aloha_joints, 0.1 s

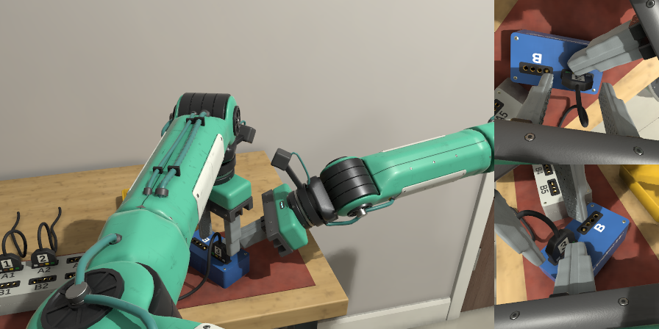R joints 37 52 -61 116 -157 36 -142, 603 -163 51, 72 47 -51, 56 -83 4, 0. L joints 75 -3 -81 66 74 -89 146, 610 -140 76, -1 -7 -100, -98 20 0, 50. Torso joints 557. Camera 246 369 567, 45 -74 -50, -85 -52 0
[1.302, -0.052, -1.418, 1.155, 1.295, -1.552, 2.554, 0.46, 0.641, 0.915, -1.061, 2.024, -2.747, 0.637, -2.480, 0.00, 0.557]

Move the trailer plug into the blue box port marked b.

[1.290, -0.054, -1.422, 1.142, 1.288, -1.543, 2.545, 0.46, 0.655, 0.899, -1.101, 1.984, -2.704, 0.667, -2.504, 0.00, 0.555]
